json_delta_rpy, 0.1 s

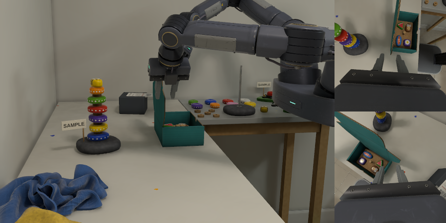R 569 -174 206, 42 34 -84, 62 -79 -1, 34. L 616 140 186, 3 -56 -83, -100 -6 0, 34. Base. Camera 773 1319 407, -13 -97 -22, -99 14 1

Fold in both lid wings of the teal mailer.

{"right": {"position": {"x": 2.5, "y": -5.8, "z": 0.7}, "rotation": {"roll": 0.0, "pitch": -0.1, "yaw": 4.0}}}
